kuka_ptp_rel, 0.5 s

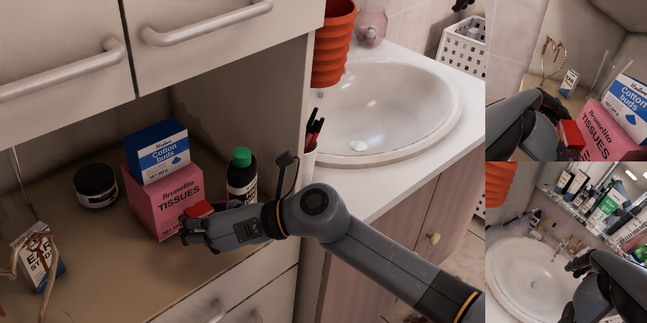R joints 100 43 -56 100 -107 101 -106, 476 54 338, 0 0 -100, 100 0 0, 96, tips 17 -13 122, 29 106 124, 6 107 125, -18 107 121. L joints -3 53 -2 87 -8 -42 143, 602 627 84, 87 2 -49, 1 -100 -1, 40, tips 16 -18 123, 26 -75 125, 6 -75 124, -13 -40 59. Torso joints 614. Camera 112 918 681, 60 -47 -64, -62 -78 -1

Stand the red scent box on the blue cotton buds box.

R: PTP_REL {A1 -0.04, A2 0.02, A3 -0.01, A4 0.07, A5 -0.02, A6 -0.02, A7 0.04}
L: PTP_REL {A1 4.43, A2 9.18, A3 2.62, A4 5.77, A5 14.45, A6 -9.44, A7 -7.07}
L: GRIP(25.9)
L: SET_ring({ring_x 0.0, ring_y -0.5, ring_z -0.9})
